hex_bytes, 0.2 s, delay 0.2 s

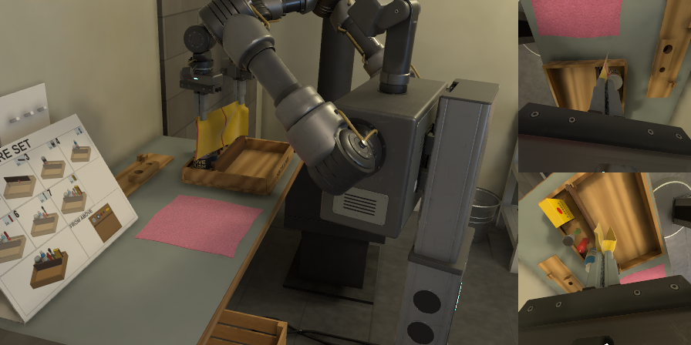R -47 413 1488, 1 100 1, 86 0 -52, 3. L -145 415 1325, 0 100 -1, -86 0 52, 2. Base. Camera 638, 1 40 92, 100 -3 0

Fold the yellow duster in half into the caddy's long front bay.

96D7F68B481C7F86EEF4469273C8BD7FE8076D7FFF800800800
